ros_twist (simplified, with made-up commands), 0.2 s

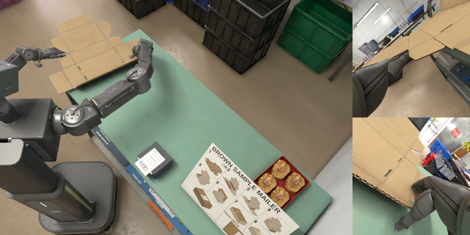R 625 -411 815, -4 -2 -100, 90 43 -4, 81, tips 13 -11 103, 17 89 104, 1 92 104, -10 90 102, -23 87 86. L 633 48 780, 8 -19 -98, -69 70 -19, 24, tips 46 -88 62, 22 -120 82, 4 -129 86, -15 -122 82, -34 -103 72. Base. Camera -458 -537 2084, 48 -5 -88, -4 -100 4

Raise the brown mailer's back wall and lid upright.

right_twist: {linear: {x: -0.039, y: 0.014, z: 0.001}, angular: {x: 0.02, y: 0.01, z: 0.17}}
right_gripper: {position: 0.081}
right_thumb: {thumb_x: 0.000, thumb_y: 0.000, thumb_z: 0.000}
right_index: {index_x: 0.000, index_y: 0.000, index_z: 0.000}
right_middle: {middle_x: 0.000, middle_y: 0.000, middle_z: 0.000}
right_ring: {ring_x: 0.000, ring_y: 0.000, ring_z: 0.000}
right_little: {little_x: 0.000, little_y: 0.000, little_z: 0.000}
left_twist: {linear: {x: -0.082, y: -0.023, z: -0.062}, angular: {x: -0.08, y: -0.05, z: 0.21}}
left_gripper: {position: 0.024}
left_thumb: {thumb_x: 0.000, thumb_y: 0.000, thumb_z: 0.000}
left_index: {index_x: 0.000, index_y: 0.000, index_z: 0.000}
left_middle: {middle_x: 0.000, middle_y: 0.000, middle_z: 0.000}
left_ring: {ring_x: 0.000, ring_y: 0.000, ring_z: 0.000}
left_little: {little_x: 0.000, little_y: 0.000, little_z: 0.000}
cmd_vel: {linear: {x: 0.000, y: 0.000}, angular: {z: 0.00}}
